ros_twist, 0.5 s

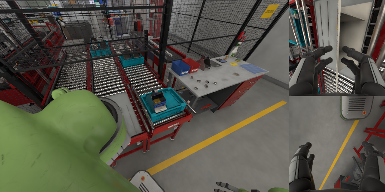R 355 -291 198, 0 0 -100, 0 100 0, 126, tips 18 -74 147, 18 74 147, -18 74 147, -18 -74 147. L 161 692 231, 45 -21 -87, -79 36 -50, 25, tips 18 21 146, 18 -19 146, -18 -19 146, -18 20 146. Base. Head 43 46. Camera 90 58 887, 51 47 -72, 68 -73 0

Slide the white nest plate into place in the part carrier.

right_twist: {linear: {x: 0.000, y: 0.000, z: 0.000}, angular: {x: 0.00, y: 0.00, z: 0.00}}
right_gripper: {position: 0.126}
right_thumb: {thumb_x: 0.000, thumb_y: 0.000, thumb_z: 0.000}
right_index: {index_x: 0.000, index_y: 0.000, index_z: 0.000}
right_middle: {middle_x: 0.000, middle_y: 0.000, middle_z: 0.000}
right_ring: {ring_x: 0.000, ring_y: 0.000, ring_z: 0.000}
left_twist: {linear: {x: -0.016, y: 0.006, z: 0.031}, angular: {x: 0.00, y: 0.00, z: 0.00}}
left_gripper: {position: 0.029}
left_thumb: {thumb_x: 0.000, thumb_y: 0.000, thumb_z: 0.000}
left_index: {index_x: 0.000, index_y: 0.000, index_z: 0.000}
left_middle: {middle_x: 0.000, middle_y: -0.002, middle_z: 0.001}
left_ring: {ring_x: 0.000, ring_y: 0.000, ring_z: 0.000}
cmd_vel: {linear: {x: 0.000, y: 0.000}, angular: {z: 0.000}}
head: {pan: 0.00, tilt: 0.00}
